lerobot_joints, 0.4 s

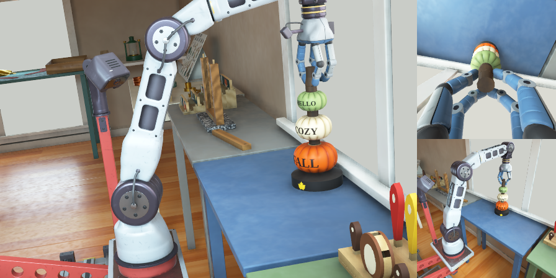R joints 11 13 66 0 102 -113, 783 -91 273, -1 1 -100, -22 98 1, 21, tips 18 -19 147, 18 18 146, -18 7 142, -18 -6 143. Torso joints 76. Camera 315 -1431 512, 13 96 -25, 98 -16 -11
{"j1.pos": 10.7, "j2.pos": 12.9, "j3.pos": 65.7, "j4.pos": 0.2, "j5.pos": 102.0, "j6.pos": -113.2, "grip.pos": 17, "thumb_x.pos": 18.3, "thumb_y.pos": -19.5, "thumb_z.pos": 146.8, "index_x.pos": 18.4, "index_y.pos": 17.9, "index_z.pos": 146.3, "middle_x.pos": -18.4, "middle_y.pos": 6.9, "middle_z.pos": 142.4, "ring_x.pos": -18.4, "ring_y.pos": -5.9, "ring_z.pos": 142.8, "t1.pos": 76.3}

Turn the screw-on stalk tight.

{"j1.pos": 12.4, "j2.pos": 12.7, "j3.pos": 65.9, "j4.pos": 0.1, "j5.pos": 101.7, "j6.pos": -65.2, "grip.pos": 4, "thumb_x.pos": 18.3, "thumb_y.pos": 5.7, "thumb_z.pos": 135.8, "index_x.pos": 18.4, "index_y.pos": -13.4, "index_z.pos": 130.4, "middle_x.pos": -18.4, "middle_y.pos": -13.0, "middle_z.pos": 131.4, "ring_x.pos": -18.4, "ring_y.pos": 14.7, "ring_z.pos": 130.4, "t1.pos": 76.3}
